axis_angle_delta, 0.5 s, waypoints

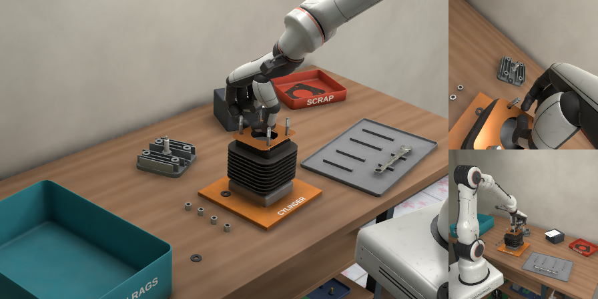R 543 191 150, -5 -3 -100, 95 30 -6, 0, tips 24 51 155, 26 81 157, 9 62 94, -14 59 84, -31 58 76. Base. Camera -661 964 904, 75 -44 -49, -49 -87 2

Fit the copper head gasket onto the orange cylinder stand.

position: -0.1 0.0 0.1; rotation: 0.03 1.00 0.00 0.5; gripper: 0.6; thumb: 0.0 -0.6 0.0; index: 0.0 0.6 0.0; middle: 0.0 -0.1 0.1; ring: 0.0 0.0 0.0; little: 0.1 -0.1 0.1
base: 0.0 0.0 0.0
